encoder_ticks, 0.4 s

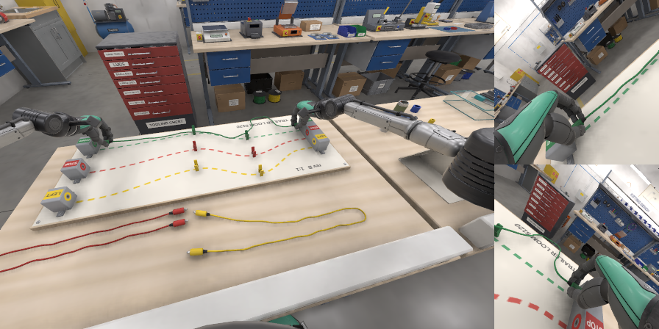R joints 82 33 -92 54 82 -24 7, 734 -195 51, 26 10 -96, 91 31 27, 7, tips 20 38 124, 25 59 126, 11 61 126, -10 43 56, -22 42 51. L joints 72 66 -78 67 71 -33 15, 629 509 50, 17 6 -98, -98 -11 -18, 8, tips 16 -35 125, 24 -57 125, 7 -58 125, -10 -43 56, -22 -41 51. Torso joints 296. Base. Head 0 42. Camera 114 5 472, 69 0 -73, 0 -100 0
2985,2422,1000,2664,2984,1770,2124,7,20,38,124,25,59,126,11,61,126,-10,43,56,-22,42,51,2872,2795,1161,2816,2854,1669,2224,8,16,-35,125,24,-57,125,7,-58,125,-10,-43,56,-22,-41,51,296,0,0,2048,2048,2530

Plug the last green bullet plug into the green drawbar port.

2995,2410,988,2669,2932,1760,2191,0,19,68,108,21,38,118,5,41,116,-10,42,56,-22,42,51,2872,2795,1161,2816,2854,1669,2224,0,16,-57,117,22,-50,122,5,-45,119,-10,-43,56,-21,-41,51,296,0,-1,2045,2049,2530
